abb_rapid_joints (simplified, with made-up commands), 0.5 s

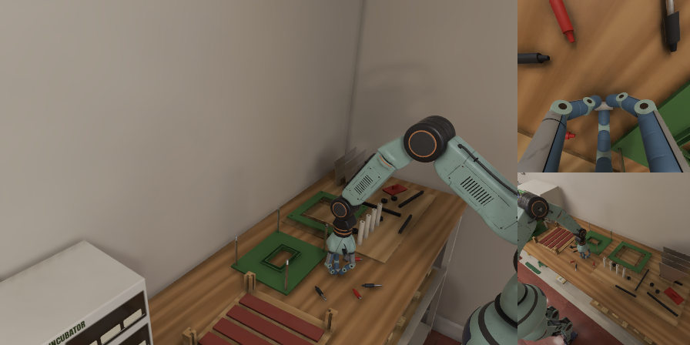R joints 4 46 99 1 31 -12, 508 -38 836, 0 0 -100, 99 12 0, 12, tips 0 -13 145, 12 5 144, -14 8 147. Torso joints 311. Base. Camera 68 1031 1739, 53 -73 -44, -80 -60 2
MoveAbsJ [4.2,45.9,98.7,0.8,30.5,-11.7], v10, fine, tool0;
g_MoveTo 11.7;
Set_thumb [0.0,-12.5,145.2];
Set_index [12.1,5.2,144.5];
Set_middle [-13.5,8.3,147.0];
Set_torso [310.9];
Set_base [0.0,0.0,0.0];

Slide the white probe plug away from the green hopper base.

MoveAbsJ [4.2,45.0,100.9,0.9,29.2,-11.8], v20, fine, tool0;
g_MoveTo 0.0;
Set_thumb [0.0,-6.5,142.3];
Set_index [6.3,5.9,142.4];
Set_middle [-1.6,1.2,140.2];
Set_base [-0.2,-0.3,0.0];
